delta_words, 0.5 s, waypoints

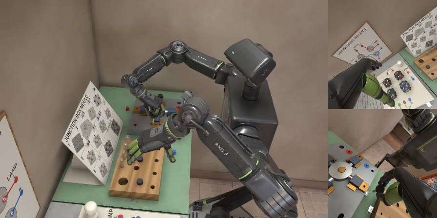R -21 1007 1190, -1 100 0, 100 1 -4, 20, tips 15 29 124, 24 63 125, 6 64 125, -10 43 56, -22 42 51. L -13 702 633, 0 100 0, 100 0 -10, 96, tips 15 12 123, 21 -106 124, 4 -106 125, -13 -107 122, -28 -104 102. Base. Camera 1173, 2 63 77, 100 -3 0

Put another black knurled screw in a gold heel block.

R right 12 down 19 away 34 ccw 5 close 15t502522493i498489496m500489495r500499500l501500500 L near 1 B500500500
